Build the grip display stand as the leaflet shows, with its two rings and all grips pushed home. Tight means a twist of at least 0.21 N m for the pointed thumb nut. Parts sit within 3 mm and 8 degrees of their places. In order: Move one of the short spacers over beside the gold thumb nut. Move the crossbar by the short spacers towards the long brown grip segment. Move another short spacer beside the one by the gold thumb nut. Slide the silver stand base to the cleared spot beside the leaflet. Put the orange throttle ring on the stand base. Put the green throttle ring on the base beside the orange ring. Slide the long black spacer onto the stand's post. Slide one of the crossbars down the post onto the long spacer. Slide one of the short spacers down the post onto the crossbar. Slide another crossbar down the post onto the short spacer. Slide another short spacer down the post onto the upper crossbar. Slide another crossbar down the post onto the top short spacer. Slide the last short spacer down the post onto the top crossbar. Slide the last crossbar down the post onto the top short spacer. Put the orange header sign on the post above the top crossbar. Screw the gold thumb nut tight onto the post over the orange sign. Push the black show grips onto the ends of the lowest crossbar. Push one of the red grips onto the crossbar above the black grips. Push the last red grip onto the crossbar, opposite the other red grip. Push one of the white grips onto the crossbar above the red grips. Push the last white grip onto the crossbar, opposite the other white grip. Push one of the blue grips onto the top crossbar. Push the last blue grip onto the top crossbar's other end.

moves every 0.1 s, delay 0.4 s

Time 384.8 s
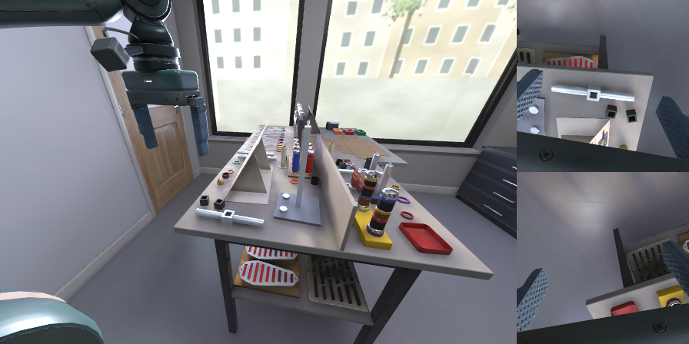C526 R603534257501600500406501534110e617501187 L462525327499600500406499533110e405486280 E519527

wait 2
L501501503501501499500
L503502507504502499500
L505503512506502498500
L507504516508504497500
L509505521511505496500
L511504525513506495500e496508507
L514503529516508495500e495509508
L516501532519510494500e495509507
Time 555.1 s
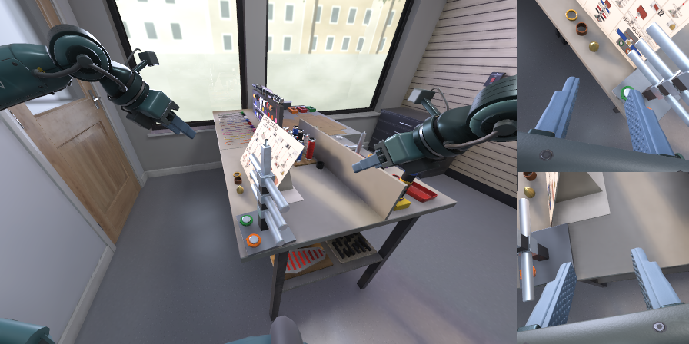C533 R569549335480576562595500530054e627510245 L454538356535577554584500446046e381519279 E507534

hold
R499500500
B500499501
B501497506
B503493516
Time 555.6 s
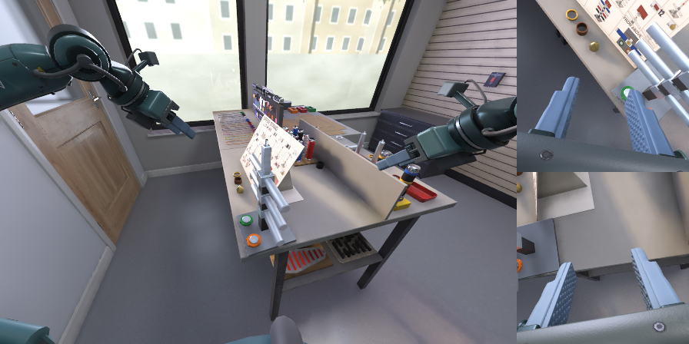C533 R578547333481578560595500530054e630515239 L454538356534577554584500446046e382519279 E507534

B505488528
B508482539
B510478548
B512474557
B514472564
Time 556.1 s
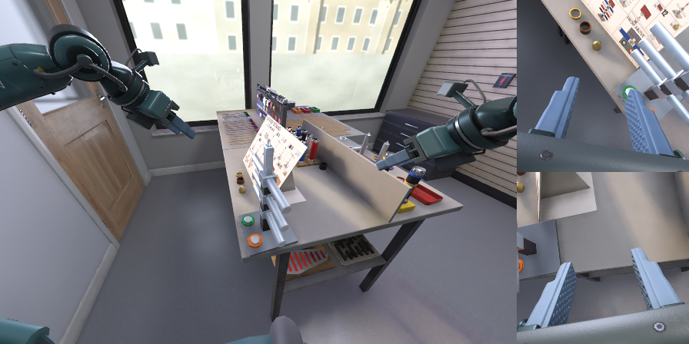C533 R578547333481578560595500530054e630514237 L455538356535577554584500446046e382519280 E507534

B515469570
B516467574
B516466576
B517466577
B517467575
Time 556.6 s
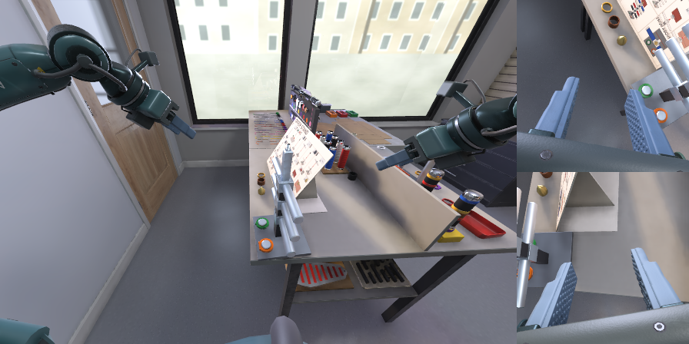C533 R578547333481578560595500530054e629514235 L454538356535577554584500446046e381519282 E507534

B516469573
B514470568
B513473562
B511476554
B509480545
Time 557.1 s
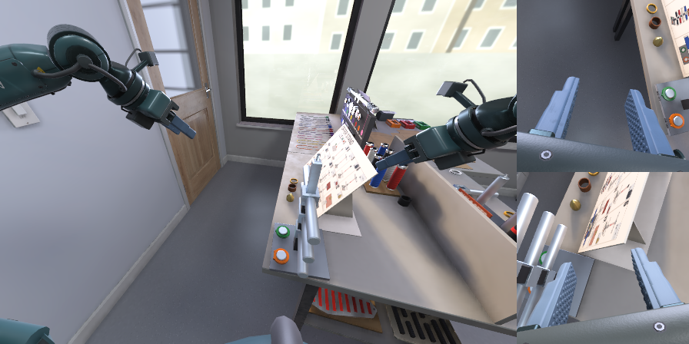C533 R578547333481578560595500530054e629514235 L454538356535577554584500446046e381519282 E507534

B507484535
B505489524
B503495513
hold
hold
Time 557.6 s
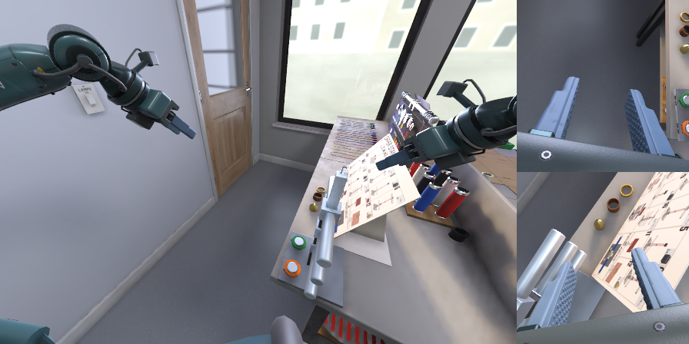C533 R578548333481578560595500530054e629514237 L454538356535577554584500446046e381519280 E507534

hold
hold
hold
hold
hold
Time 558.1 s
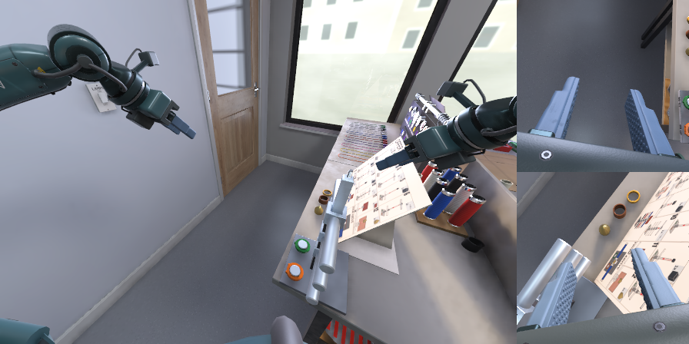C533 R578547333481578560595500530054e630514239 L454538356535577554584500446046e382519279 E507534

B497499502
B494497505
B491495508
B488493510
B485492513
B482490516
B479488518
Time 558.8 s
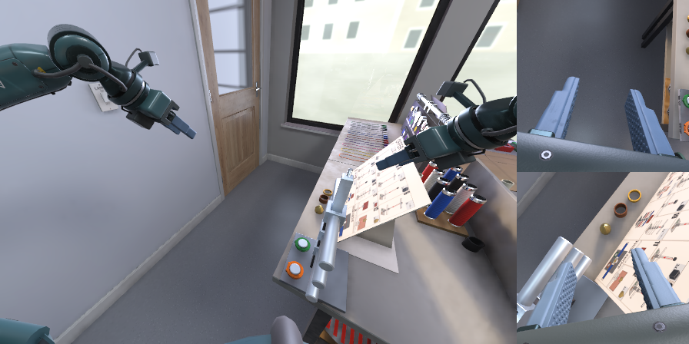C533 R578547333481578560595500530054e630514239 L455538356535577554584500446046e382519280 E507534

B476487520
B474485523
B471484525
B468482527
B466481530
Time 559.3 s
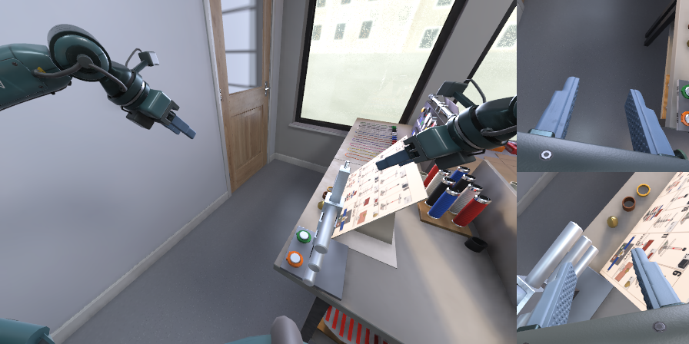C533 R578547333481578560595500530054e630514239 L454538356535577554584500446046e382519281 E507534

B464479532
B461477534
B458476536
B456475538
B454473540
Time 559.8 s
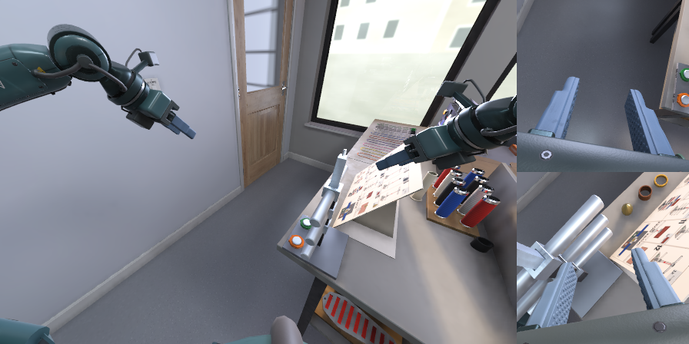C533 R578547333481578560595500530054e630514239 L454538356535577554584500446046e382519283 E507534

B452472542
B450471544
B448470545
B447468547
B446467548
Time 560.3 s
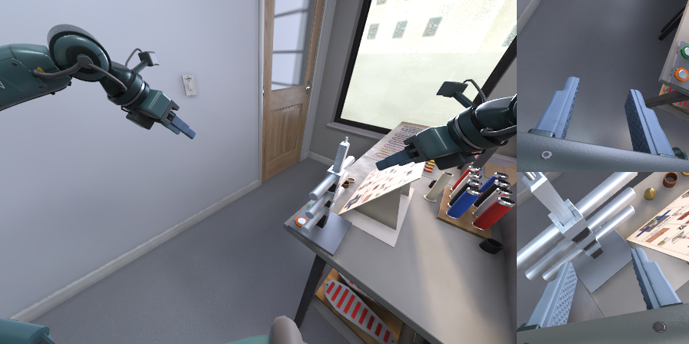C533 R578547333481578560595500530054e629514239 L454538356535577554584500446046e382519284 E507534

B444466550
B442466551
B440465552
B439464553
B439464554
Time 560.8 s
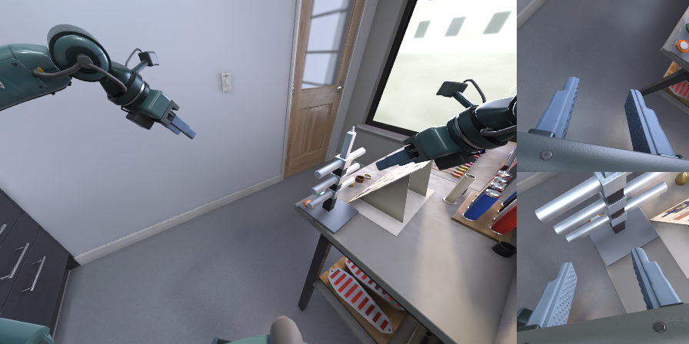C533 R578547333481578560595500530054e629514240 L454538356535577554584500446046e381519284 E507534

B438463554
B437462555
B437461556
B436461557
B436461557
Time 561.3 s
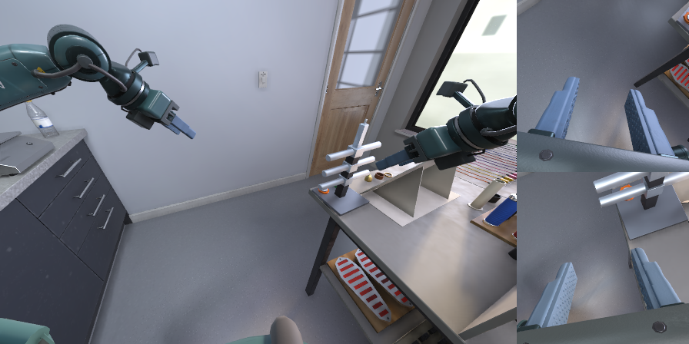C533 R578547333481578560595500530054e629514240 L454538356535577554584500446046e381519285 E507534

B436462557
B435462557
B435461557
B435461557
B436461557
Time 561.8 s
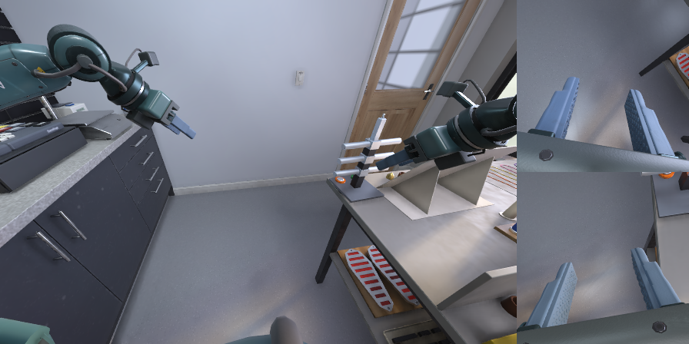C533 R578547333481578560595500530054e629514240 L454538356535577554584500446046e382519285 E507534

B436461556
B437462555
B437463555
B439463554
B440464554
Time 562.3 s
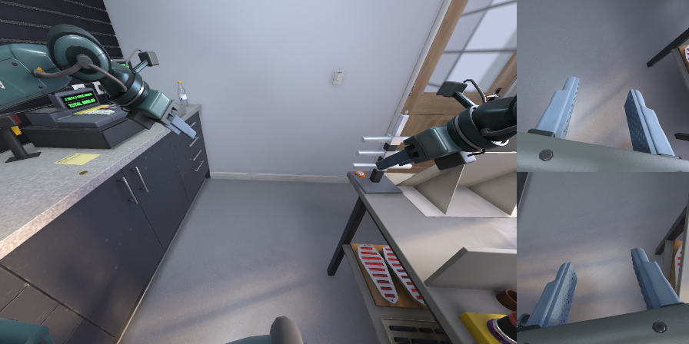C533 R578547333481578560595500530054e629514240 L454538356535577554584500446046e381519285 E507534

B440464553
B441465551
B443466550
B445467549
B446468548
